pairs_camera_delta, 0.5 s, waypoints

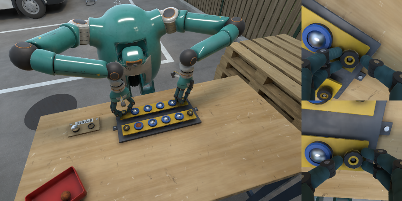R -131 53 797, 5 71 70, -92 30 -24, 27, tips 0 -22 145, 12 22 147, -12 22 146. L 169 -12 841, 5 71 70, 73 -51 46, 27, tips 0 22 145, 12 -22 146, -12 -22 146. Base. Camera 1493, -5 -71 -70

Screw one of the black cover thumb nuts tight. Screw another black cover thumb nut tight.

R: position x=-1 y=-5 z=-3 rotation rx=-2.0 ry=-27.0 rz=-26.4 grip=+4 thumb thumb_x=+0 thumb_y=-2 thumb_z=+0 index index_x=+0 index_y=+2 index_z=+0 middle middle_x=+0 middle_y=+1 middle_z=+0 | L: position x=-2 y=-4 z=-3 rotation rx=-2.0 ry=-27.0 rz=-26.5 grip=+1 thumb thumb_x=+0 thumb_y=+1 thumb_z=+0 index index_x=+0 index_y=+1 index_z=+0 middle middle_x=+0 middle_y=-1 middle_z=+0 | base forward=+0 left=+0 turn_left=+0.0
